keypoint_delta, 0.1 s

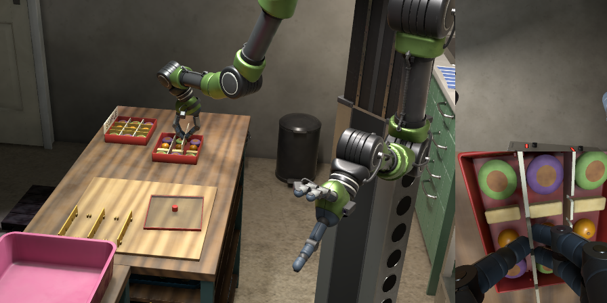R -124 943 2009, -9 99 6, -99 -10 10, 0, tips 0 -8 145, 12 7 146, -12 8 146. L 151 600 899, -57 0 -82, 0 100 0, 126, tips 0 75 145, 12 -74 147, -12 -74 147. Base. Camera 1023, 1 45 89, 100 -3 0

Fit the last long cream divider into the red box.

R500504499500500501500500501t500509496i500493497m500493497 L500500500i500500500m500500500 B500500500
